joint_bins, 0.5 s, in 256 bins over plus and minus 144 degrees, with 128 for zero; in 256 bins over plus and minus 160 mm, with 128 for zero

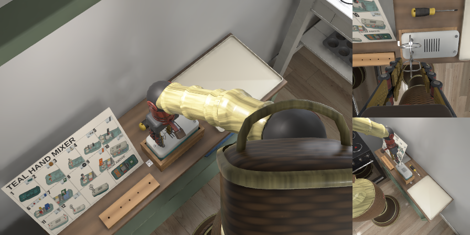R joints -30 -5 31 107 1 45 8, 423 229 262, 2 2 -100, 37 -93 -1, 38. Torso joints 315. Base. Camera -38 339 1439, 39 -13 -91, -33 -94 -1

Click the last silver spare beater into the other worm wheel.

128 127 127 128 128 129 128 50 128 128 128 128
